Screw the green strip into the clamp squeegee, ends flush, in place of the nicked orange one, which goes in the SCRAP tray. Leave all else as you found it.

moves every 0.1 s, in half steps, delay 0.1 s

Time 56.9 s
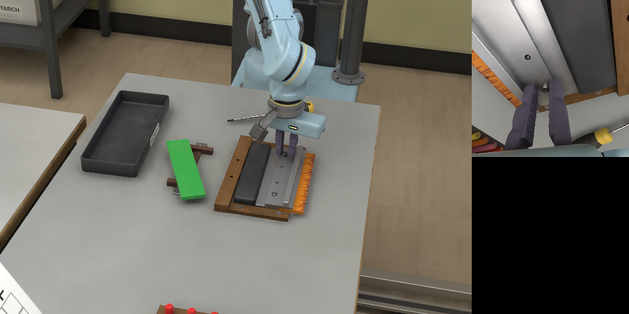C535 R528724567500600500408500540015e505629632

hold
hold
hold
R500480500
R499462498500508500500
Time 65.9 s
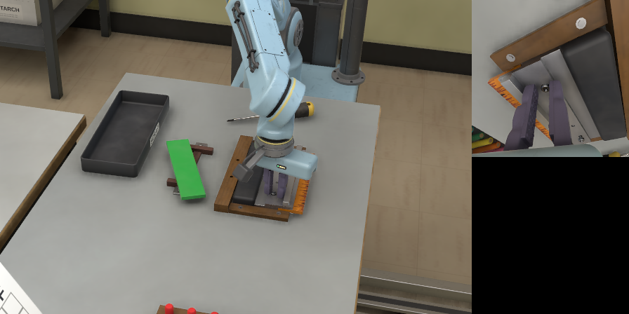C535 R521725536501600500410500544014e504647611

hold
R501500502500544500500
R502502503500588500500
R507500502500602500500
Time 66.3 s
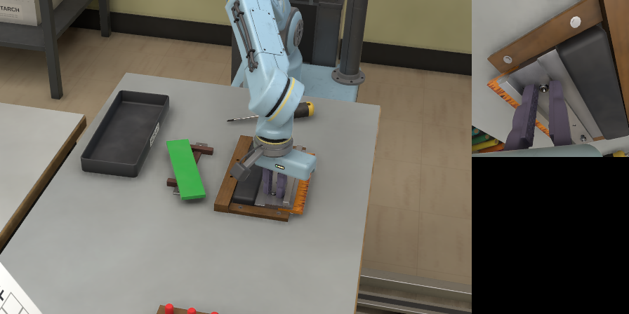C535 R521725536501600500417500555014e505646612

R507500502500604500500
R507500502500604500500
R507500502500604500500
R506500501500606500500
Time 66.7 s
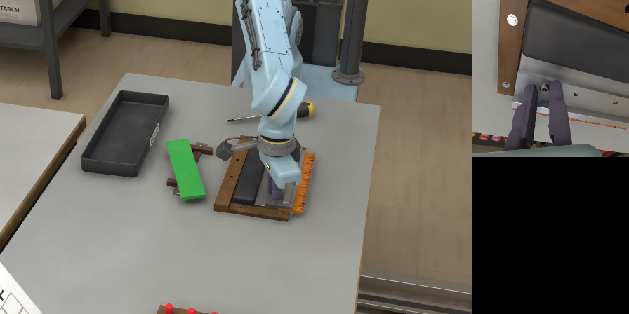C535 R522725536501600500479500598014e511644612

R506500498500606500500
R505500496500608500500
R505500496500610500500
R505500496500608500500
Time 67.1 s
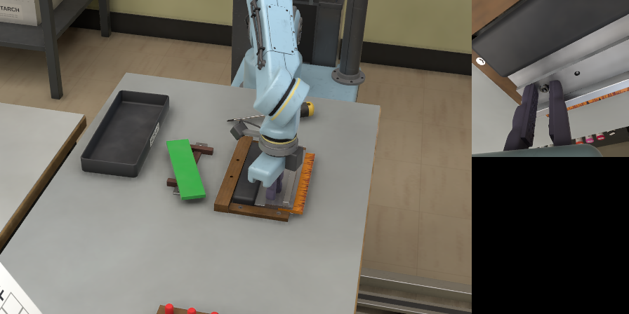C535 R523725536501600500557500582014e517643612

R505500494500608500500
R502500493500608500500
R500500493500612500500
R500500493500612500500
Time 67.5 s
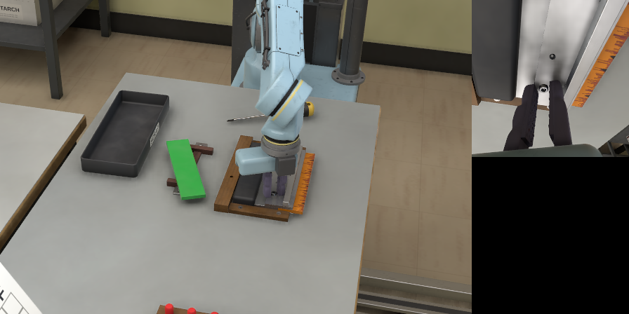C535 R524725535501600499599499514014e524643611

R498500494500616500500
R496502495502614499500
R494502495502614499500
R494502495501614502500
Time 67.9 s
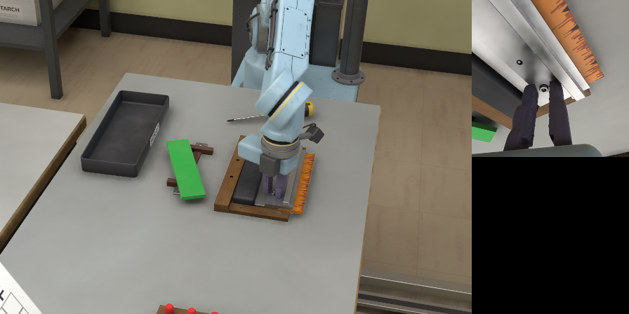C535 R523725534500600499575499434014e531644610

R495500496500614500500
R494500499500616500500
R491500501500616500500
R494500502500614500500
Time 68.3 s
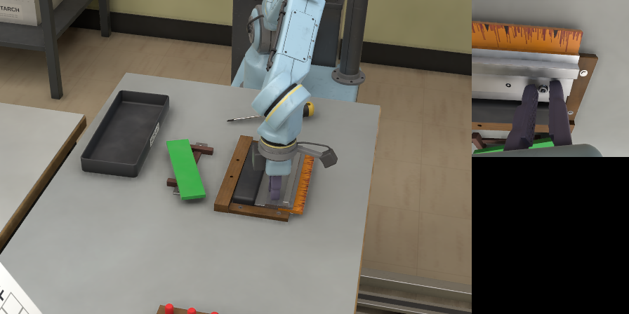C535 R522725533499600500498500400014e538646609

R495500504500612500500
R496502505500612500500
R495502506500616500500
R495500506500614500500
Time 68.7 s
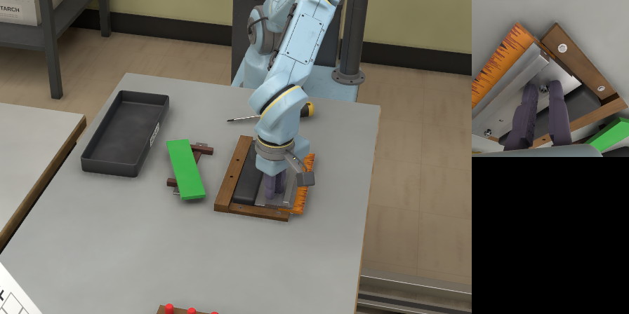C535 R520725534499600500416500445014e547650607

R498500507500616500500
R502500506500614500500
R502500506500614500500
R502500506498602501500
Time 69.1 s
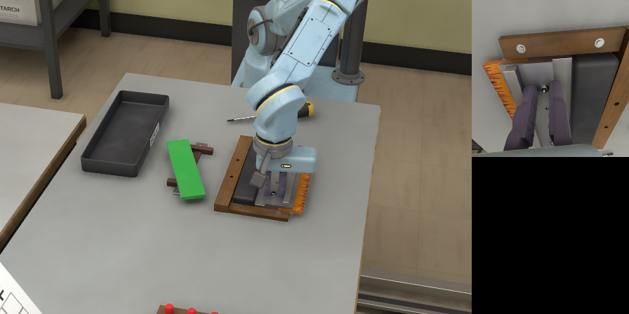C535 R520725535500600501402500519014e553653607

R502500503498562501500
R504500499500520500494
hold
hold
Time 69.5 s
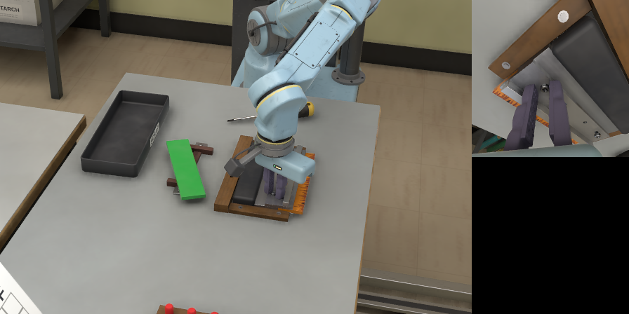C535 R521724536500600500422500563012e558656606

hold
R500500500500488500500
R499500498500446500500
R499500496500406500500
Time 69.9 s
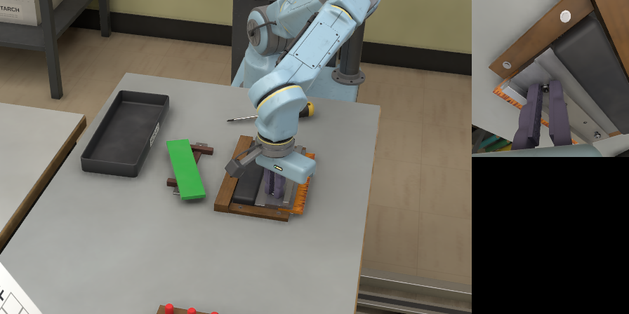C535 R521724536500600500420500560009e558656606

R499500496500388500500
R499500496500386500500
R499500496500386500500
R502500496500384500500
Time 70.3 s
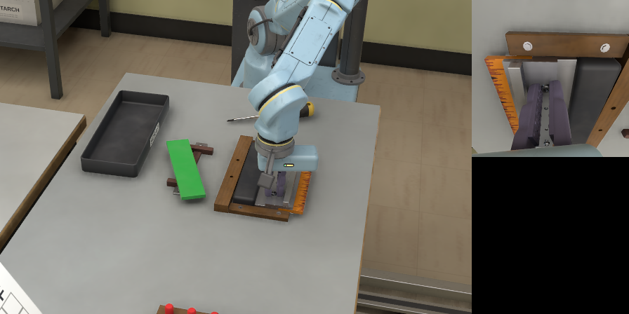C535 R521725535499600500401499487009e550651607

R502500496502388499500
R503500498502388499500
R503500498500386500500
R504500499500384500500
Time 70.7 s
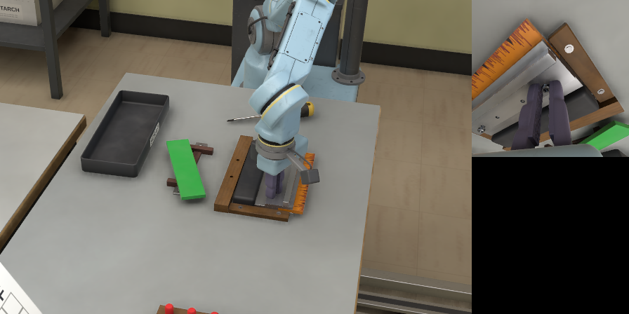C535 R521725534500600500445500416009e542647608

R504500499500386500500
R504500499500386500500
R504500502500388500500
R504500502500388500500
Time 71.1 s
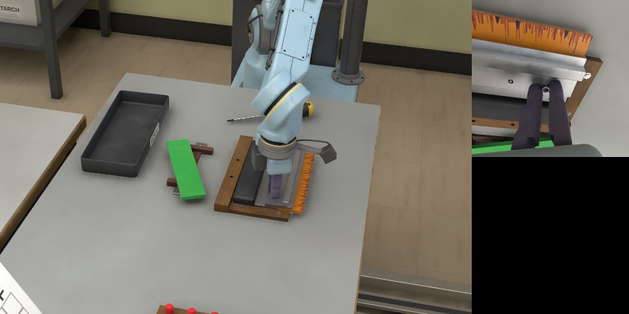C535 R522725534500600500530500405009e535645610

R502500503500384500500
R502500503500384500500
R501500504500386500500
R501500504500386500500
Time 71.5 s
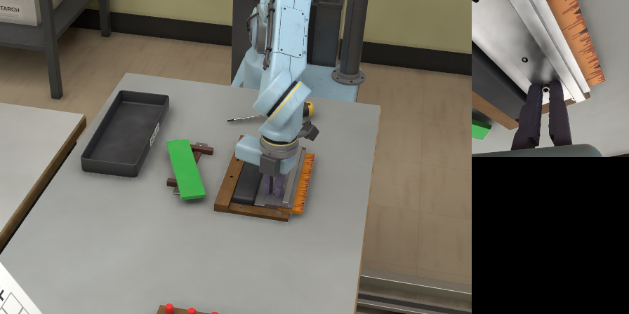C535 R523725534500600500592500460009e528643611

R498500504500386500500
R498500504500390500500
R498500504500390500500
R498500504500390500500
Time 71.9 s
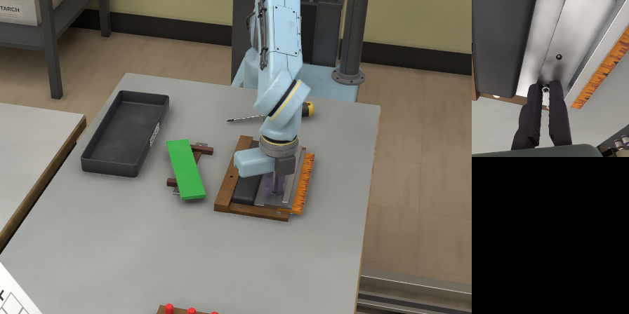C535 R523725535500600500591500542009e521643611

R497500502499392498500
R497500502499390498500
R496500501500390500500
R496500501500392500500
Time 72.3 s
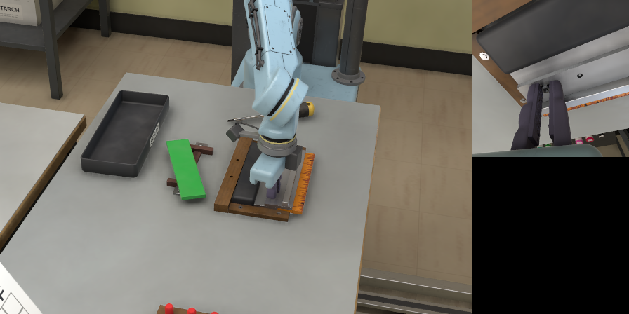C535 R522725536501600500520500598009e513644612

R494500499500394500500
R496500498500394500500
R496500498500394500500
R498500497499396498500
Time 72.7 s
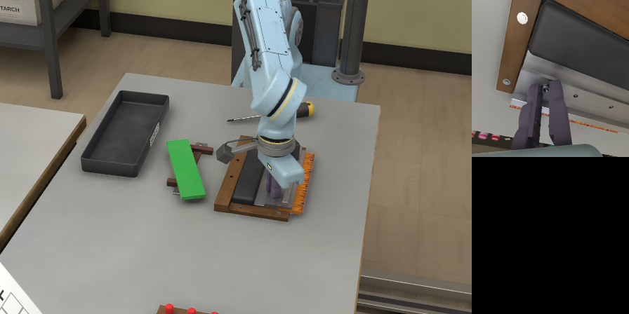C535 R521725536500600500442500582009e507646612

R498500497499414498505
R499500498500452500500
hold
hold
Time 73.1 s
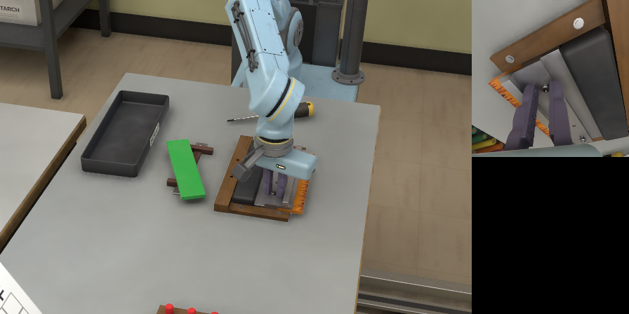C535 R521725535500600500410500544014e504647611

hold
R498500501
R496500501
hold
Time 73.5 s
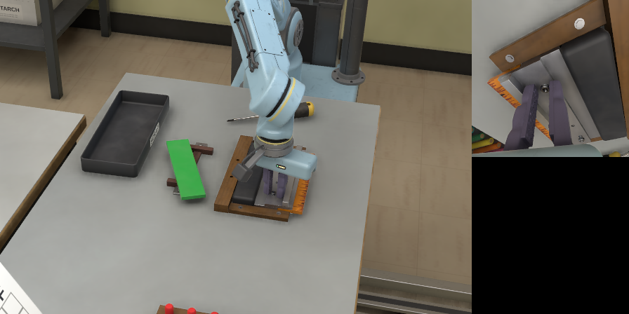C535 R521725536500600500410500544015e504647612

R498500501
hold
hold
R503500500500542500500
R505500504500586500500
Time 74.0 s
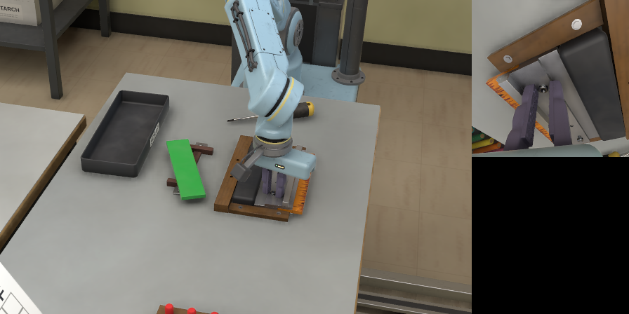C535 R520725536501600500412500547015e504647612

R506500505500604500500
R505500504500606500500
R506502501500604500500
R506500501500604500500
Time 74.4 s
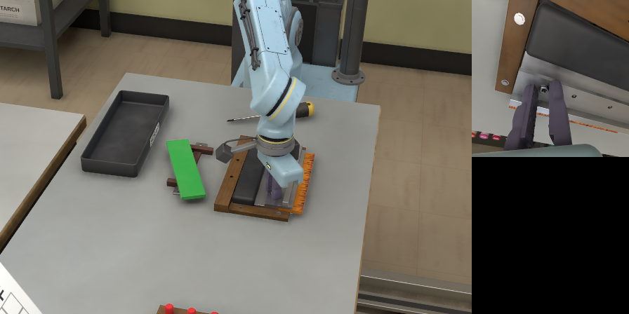C535 R522725536501600500480500598015e511644612

R506500501500604500500
R507500500500606500500
R508500497500608500500
R506500495500608500500
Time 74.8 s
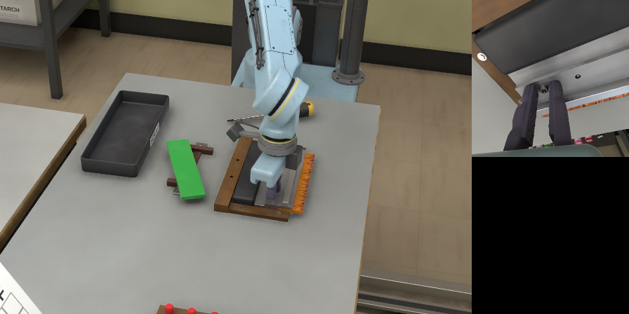C535 R523725536501600500549500587015e515643612

R504500495500608500500
R502500493500610500500
R502500493500608500500
R501500494500612500500
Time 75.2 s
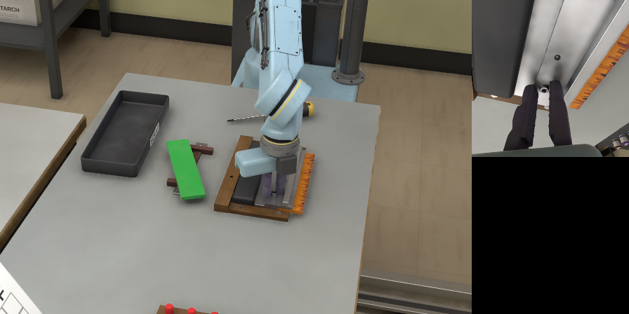C535 R524725535501600500599499513015e524643611

R500500493500612500500
R497500492500614500500
R495500494500616500500
R495500496502614499500
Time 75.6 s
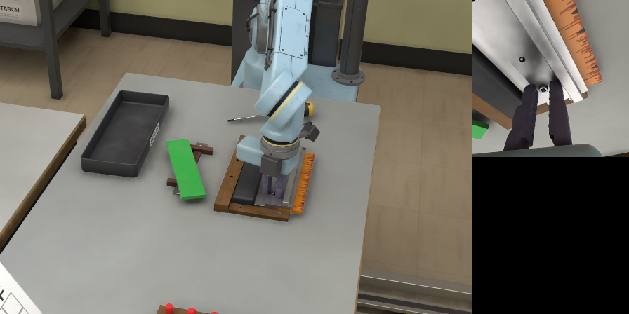C535 R523725534500600499581499442015e529644610

R495502496502612499500
R495502496500612500500
R494500499500612500500
R494500502500616500500
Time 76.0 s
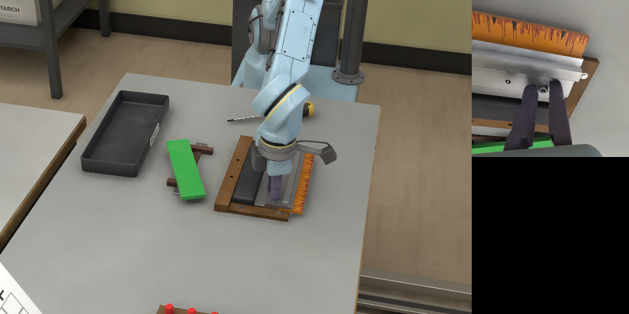C535 R522725533500600499498499400015e538646609

R492500503500614500500
R494500505500614500500
R494500505500616500500
R496500505500616500500
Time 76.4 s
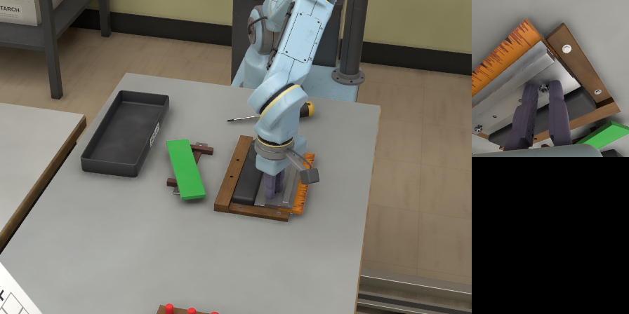C535 R520725534499600500430499428015e543648608

R498500507500616500500
R498500507500612500500
R499502506500614500500
R502500506500614500500
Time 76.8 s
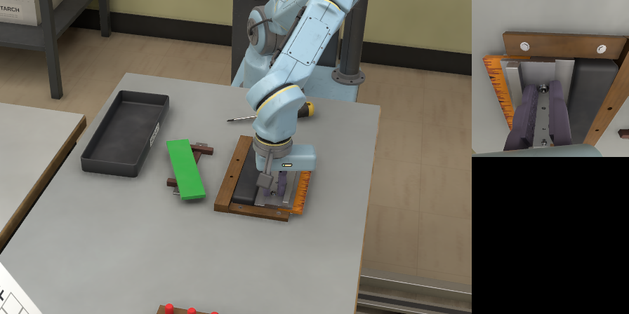C535 R520724535499600500402499519015e553653607

R504500505500602500500
R504500502500562500500
R503502500500522500494
hold
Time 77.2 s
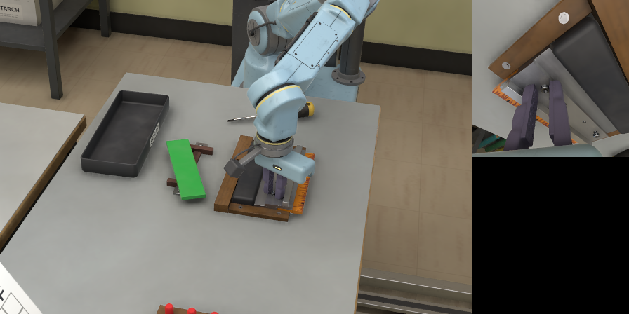C535 R520724536500600500422500563014e558656606

R500500500
hold
R500500500500488500500
R500500497500446500500
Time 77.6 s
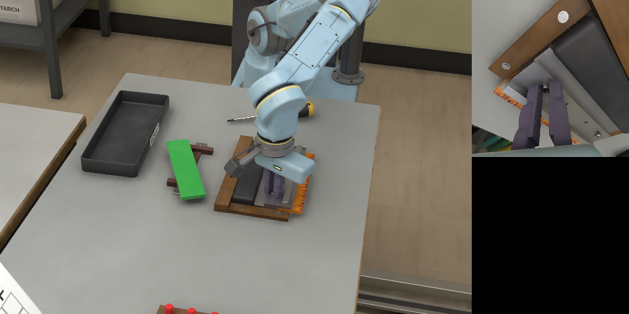C535 R520724536500600500422500562009e558656606

R499500496500406500500
R499500496500388500500
R499500496500386500500
R501500494500384500500
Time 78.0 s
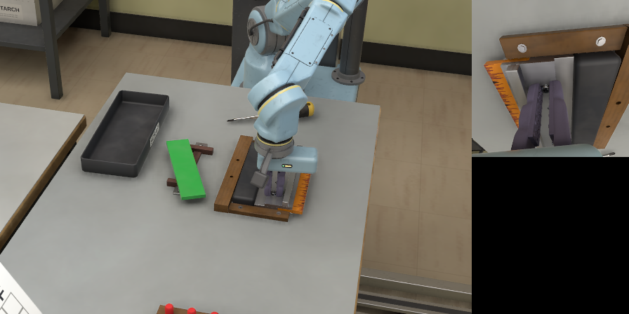C535 R520725535499600500400499498009e552652607

R502500496500386500500
R502500496500386500500
R503500498502386499500
R503500498502386499500
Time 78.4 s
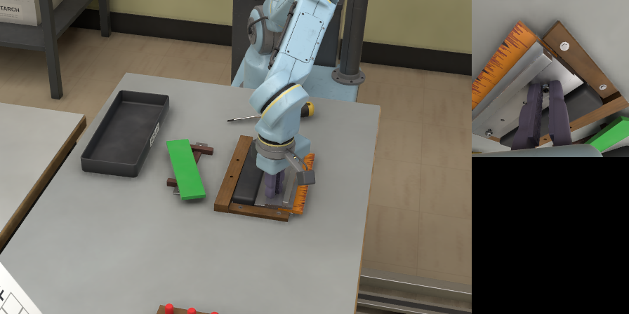C535 R521725534499600500438499422009e544648608

R503500498500386500500
R504500499500386500500
R504500499500388500500
R504500502500384500500
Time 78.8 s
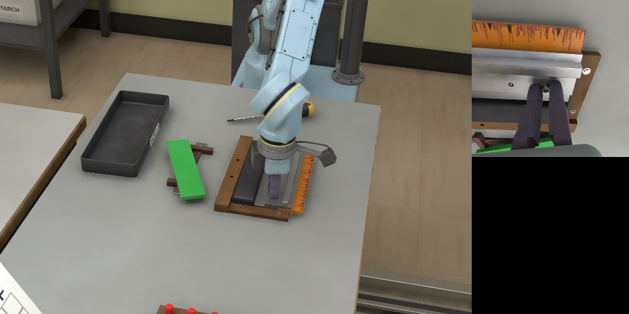C535 R522725534500600500529500404009e535645610

R504500502500386500500
R502500503500386500500
R502500503500388500500
R501500504500386500500
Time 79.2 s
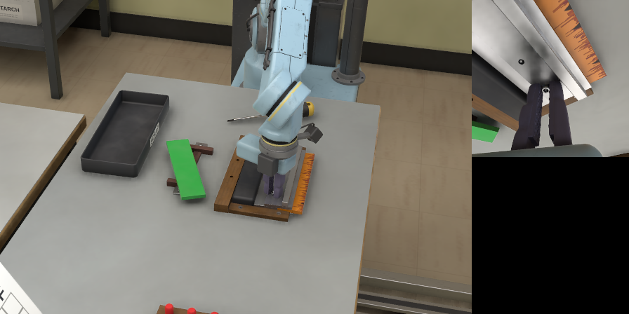C535 R523725534500600500592500461009e527643611

R501500504500388500500
R501500504500386500500
R499500506500390500500
R498500504500392500500
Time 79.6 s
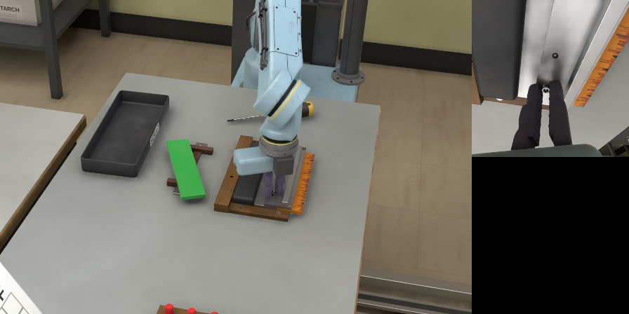C535 R523725535501600500594499534009e522643611

R497498502500392500500
R497500502500392500500
R497500502499390498500
R497500502499390498500
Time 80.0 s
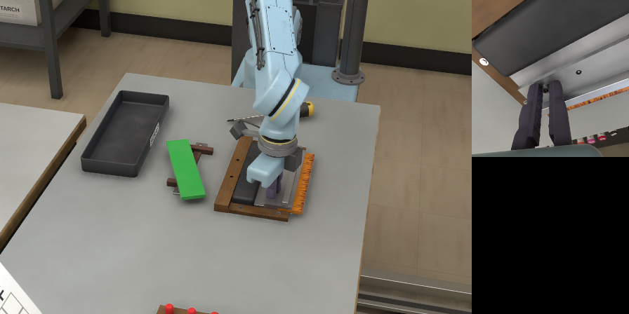C535 R522725536500600500539499592009e516643612

R496500501500392500500
R494498499500394500500
R496498498500396500500
R496498498500394500500
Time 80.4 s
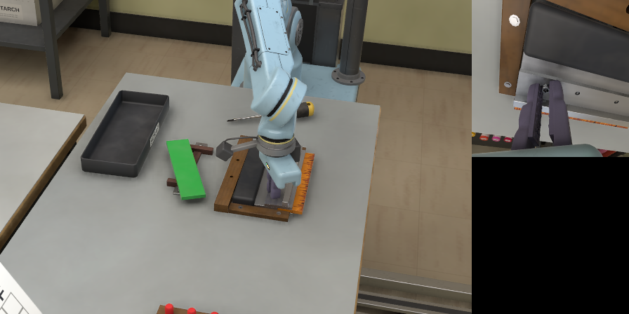C535 R521725536501600501460500592009e510645612

R498498497500394500500
R496498498499412498505
R499498498499454498500
R500500500
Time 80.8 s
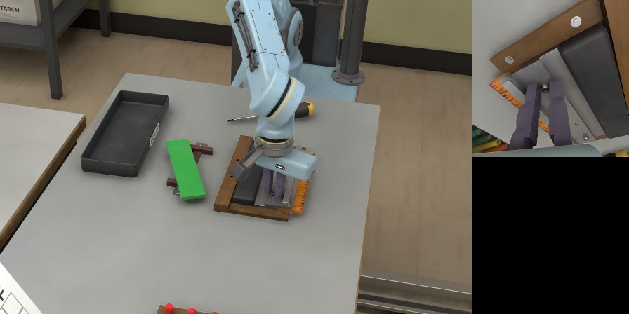C535 R521724535501600500411501545014e505647612

hold
hold
R498500501
R496500501
R496500501
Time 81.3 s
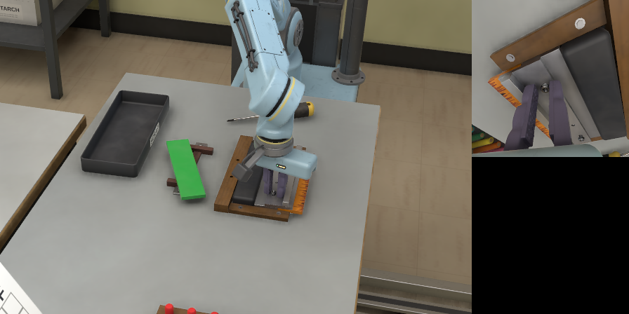C535 R521724536501600500410501544014e504647612

hold
hold
R502500503500544500500
R505500504501588502500
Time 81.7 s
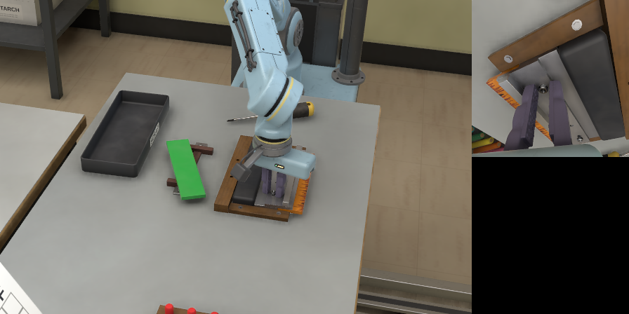C535 R520724536501600500410501544014e504647612

R508500504500604500500
R507500502500604500500
R505500504500604500500
R507500500500606500500
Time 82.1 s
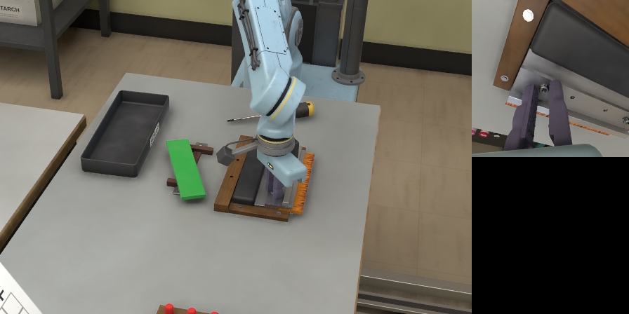C535 R521724536501600500461500592014e509644612

R507500500500606500500
R506500498500608500500
R506500498500608500500
R505500496500608500500
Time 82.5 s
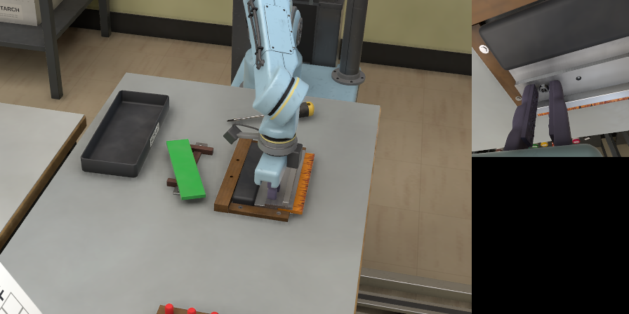C535 R523725536501600500539500592014e515643612

R504500495500608500500
R504500495500610500500
R502500493500610500500
R501500492500612500500
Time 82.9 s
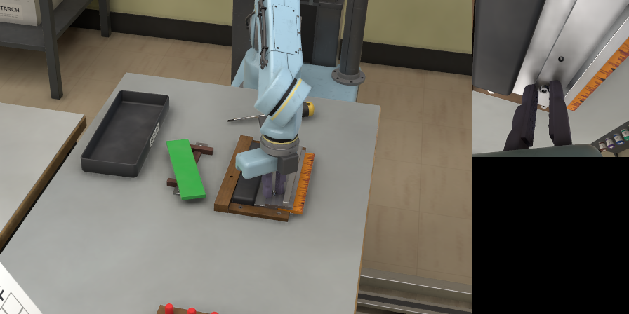C535 R523725535501600500594499534014e522642612

R500500493500614500500
R498500494500612500500
R496500495502616499500
R495500496502616499500
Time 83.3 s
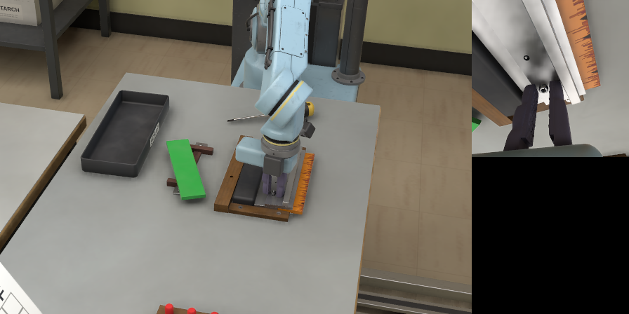C535 R523724534500600499582499443014e531644610

R494500495500614500500
R493500498500616500500
R494500499500614500500
R493500500500614500500
